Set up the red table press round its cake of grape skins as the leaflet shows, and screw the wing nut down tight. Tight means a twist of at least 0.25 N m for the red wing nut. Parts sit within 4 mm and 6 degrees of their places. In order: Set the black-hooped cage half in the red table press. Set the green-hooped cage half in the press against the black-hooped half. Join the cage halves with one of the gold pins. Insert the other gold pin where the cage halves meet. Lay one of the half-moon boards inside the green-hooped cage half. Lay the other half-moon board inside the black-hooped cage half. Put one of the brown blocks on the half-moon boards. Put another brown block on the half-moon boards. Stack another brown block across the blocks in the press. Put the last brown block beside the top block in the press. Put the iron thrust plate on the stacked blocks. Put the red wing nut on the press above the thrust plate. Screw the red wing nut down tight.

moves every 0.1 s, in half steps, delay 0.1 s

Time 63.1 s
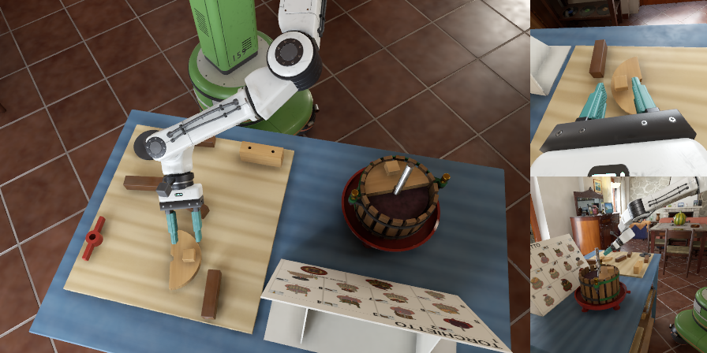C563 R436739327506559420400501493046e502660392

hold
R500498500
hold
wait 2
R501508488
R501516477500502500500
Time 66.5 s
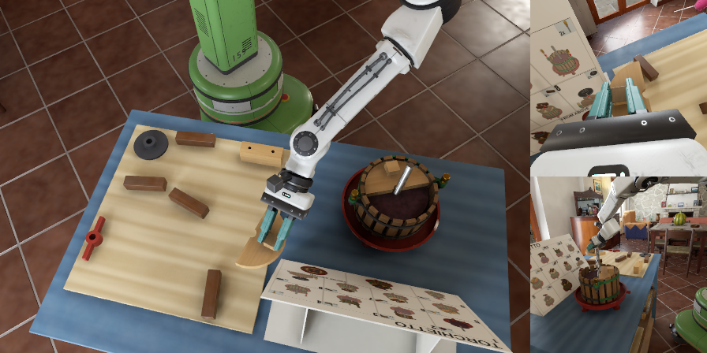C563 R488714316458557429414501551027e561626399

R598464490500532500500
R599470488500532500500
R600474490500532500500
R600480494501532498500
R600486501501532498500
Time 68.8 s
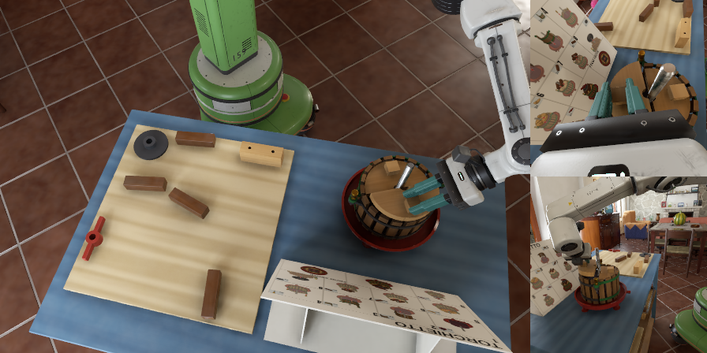C563 R560708335421559486483501598027e577633411

R496504509500502500500
R495510518502502501500
R497516515
R498520506e493514493
R499524502
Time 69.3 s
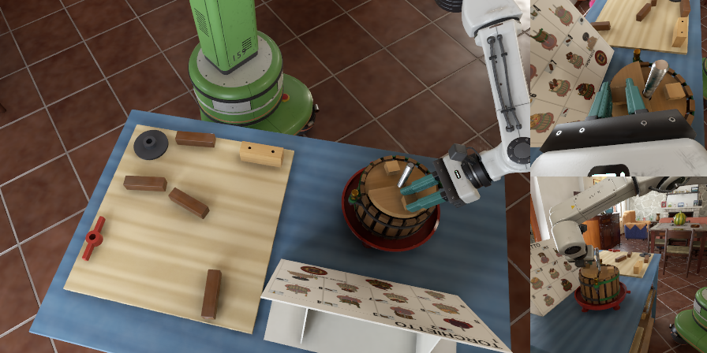C563 R559710337420559487483500599027e578633413

R500524500
R500524500
R498518499
R497512501
hold
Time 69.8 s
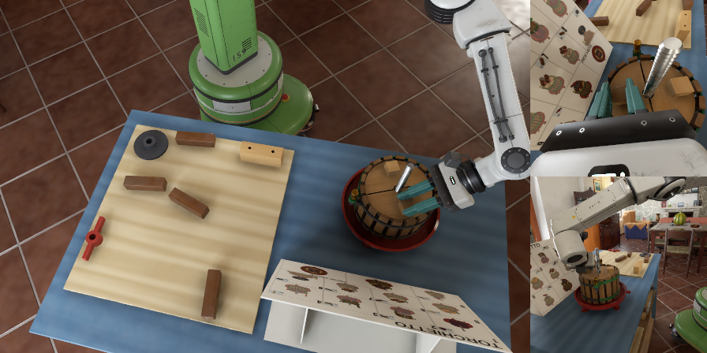C563 R559716337420559487483500599027e575638411

hold
hold
hold
R500500500500500500510
R500500500500500500507
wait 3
R500498500
hold
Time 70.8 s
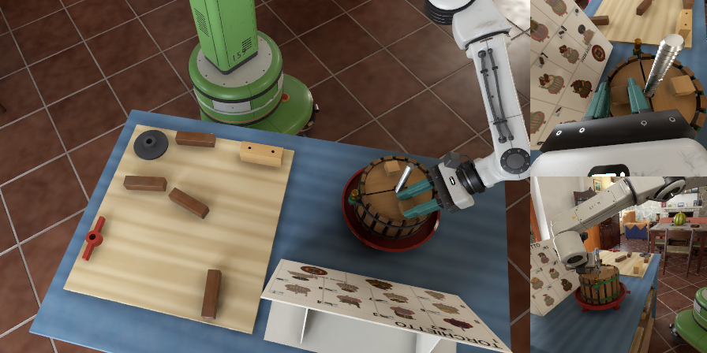C563 R559717337420559487483500599034e575639411

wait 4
R501500503
hold
hold
hold
R518484502
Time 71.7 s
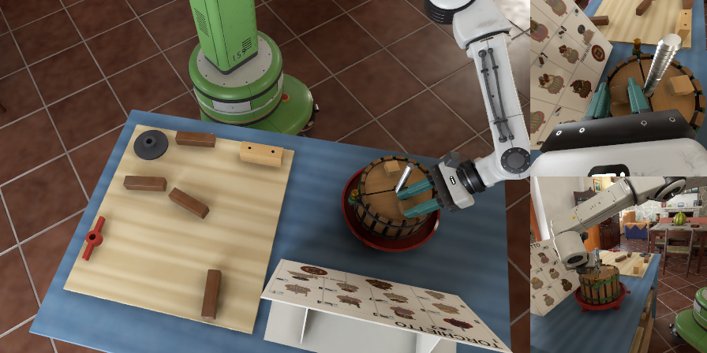C563 R559717337420559487483500599034e575638411

R534470503
R530456494500498500500
R509452479500496500516
R474450459500488500500
R442454443500480500500e503438495
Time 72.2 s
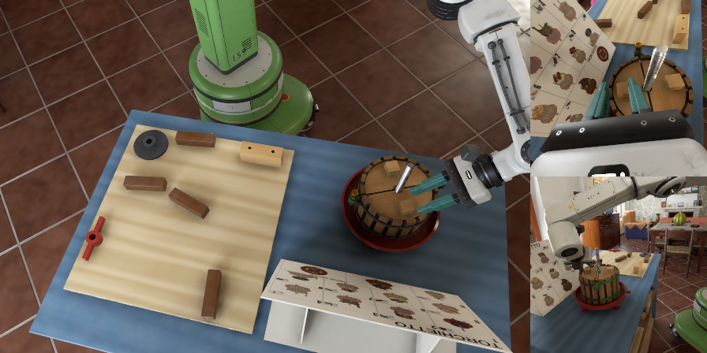C563 R565708336420559485482500598034e576635411

R422462437501474498500
R414472438501470498500
R409482445499468497500
R404492453499468497500
R400508463500468500500e474458485
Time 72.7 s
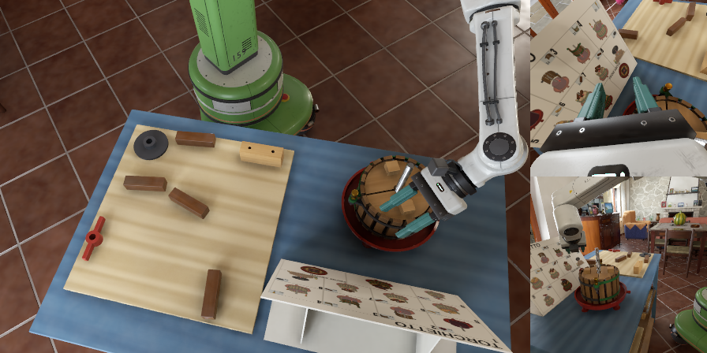C563 R545700320427560467459500591050e575620410

R399522474500468500500
R402534485501468498500
R402540493501468498500
R403544494499468497500
R406546498499468497500
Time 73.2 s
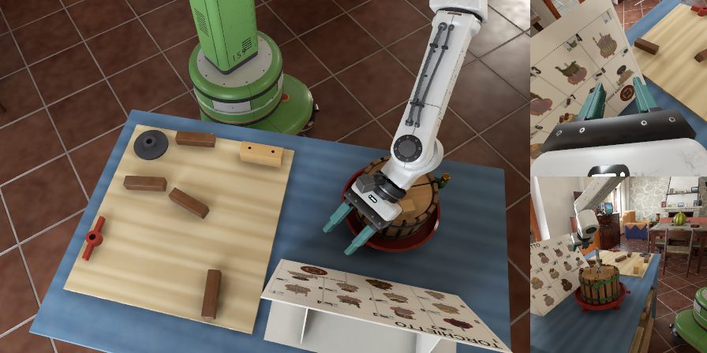C563 R518706313440561448435499576050e567613404

R407546499501470498500
R407546499501470498500
R407546496501468498500
R406546498501468498500e436550467
R407546496501468498500e430556468
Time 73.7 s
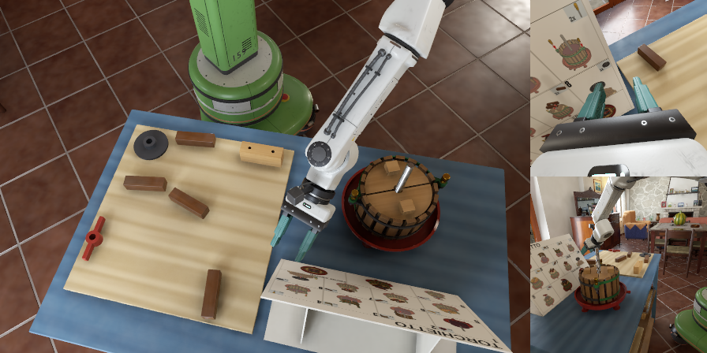C563 R492719313458562434416500554050e553620395

R407546496501468498500e419556470
R405544495500470500500e405560473
R407546496500470500500e398558480
R410544495501470498500e391560488
R413546498501470498500
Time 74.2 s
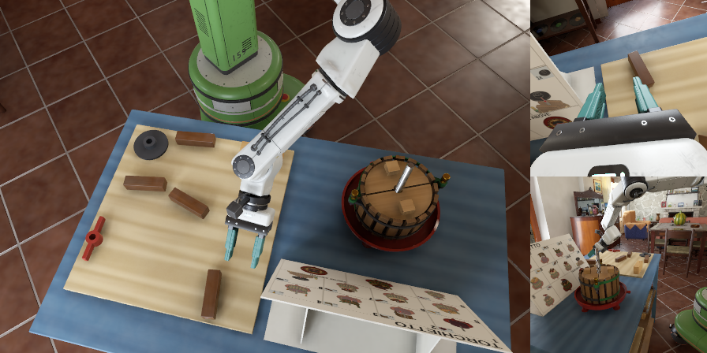C563 R467731311478563426404500528050e530635387

R432540498500476500500
R453528498500484500500
R477514499500492500500
hold
R500498500
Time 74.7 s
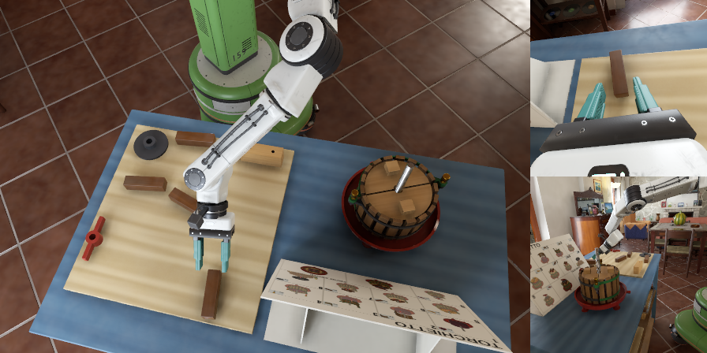C563 R451741311493564424400500509050e509647388

hold
hold
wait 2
R499508490
R499518480500498500500
R498522477
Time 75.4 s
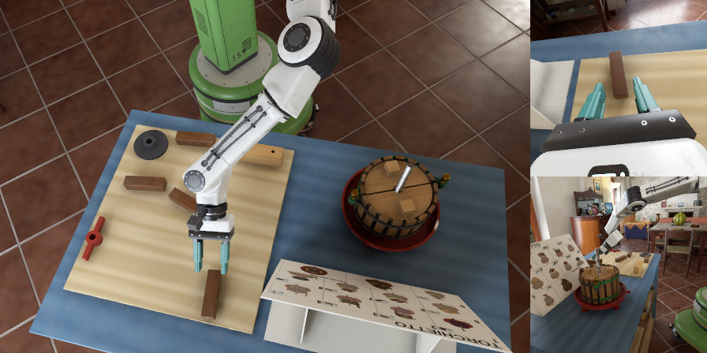C563 R451742309493564423400500509050e508648388

R499520476
R498518477
R498516482502500501460
R497510491502500501460
R501504496500500500460
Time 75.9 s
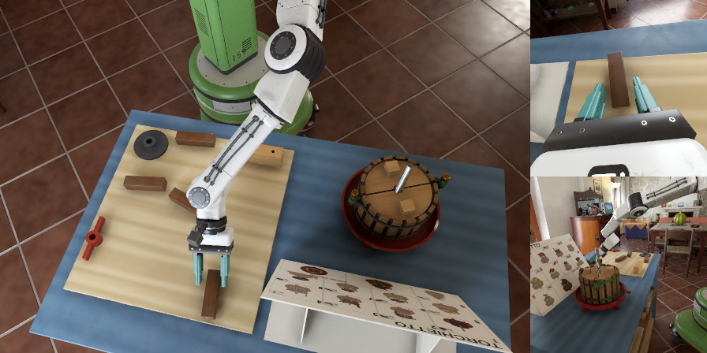C563 R451747304493565424400500509050e502654390

hold
R500498500
R500498500500500500460
R500498500500500500466
hold
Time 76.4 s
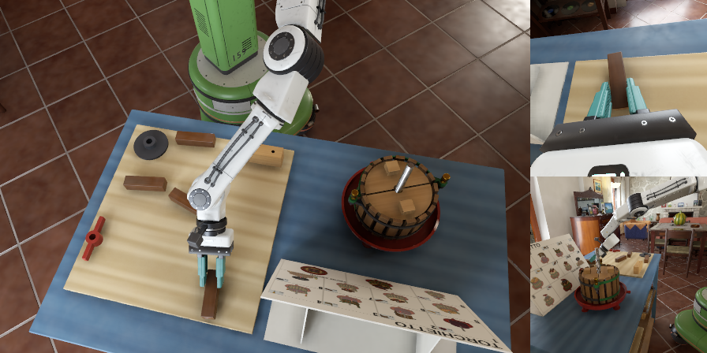C563 R451747303493565424400500509029e501655391

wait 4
R503478502
R510454507
R532438524500498500500e562438479
R553436540500496500500e580430481
R570438551500494500500e593430490
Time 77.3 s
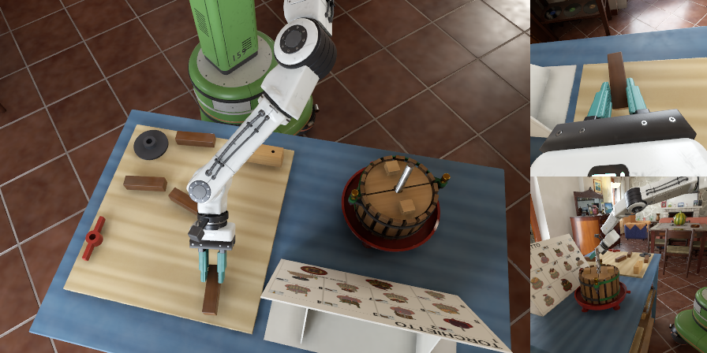C563 R454739306494565424400500508029e509647388

R575444557500494500500e590438497
R578448559500494500500e586440504
R580452560500492500500
R580454560500492500500
R580456560500492500500
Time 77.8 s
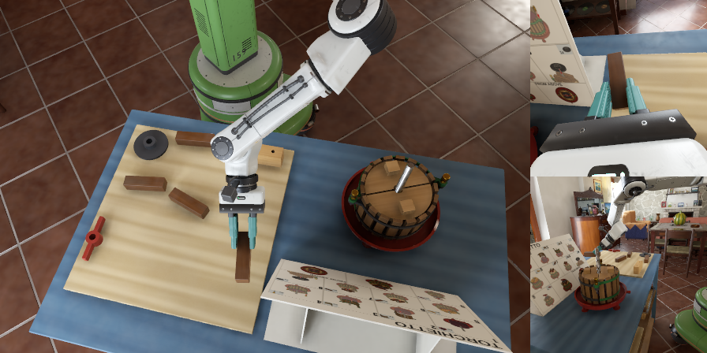C563 R474724321498564423400500503029e533630388

R582456561500492500500
R582458561500494500500
R583460560500494500500e571448535
R587462557501492498500
R591466551501492498500
